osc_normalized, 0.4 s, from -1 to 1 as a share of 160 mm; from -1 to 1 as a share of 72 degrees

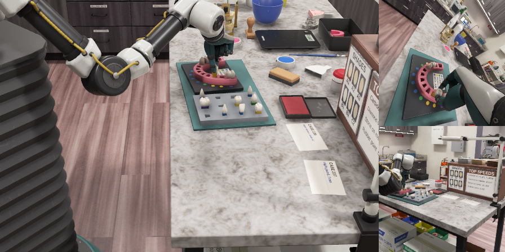R 556 -349 78, 8 -4 -100, 91 41 5, 6, tips 15 31 124, 16 59 125, 7 45 63, -11 43 56, -22 42 50. Base. Camera -489 -1150 706, 64 55 -54, 66 -75 1

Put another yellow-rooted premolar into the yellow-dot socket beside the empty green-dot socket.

[-0.002, 0.001, -0.100, -0.002, -0.002, -0.010, 1.00, 0.013, 0.102, -0.059, 0.023, -0.101, -0.066, 0.000, 0.000, 0.000, 0.001, -0.002, 0.007, 0.004, 0.000, 0.007, 0.000, 0.000, 0.000]
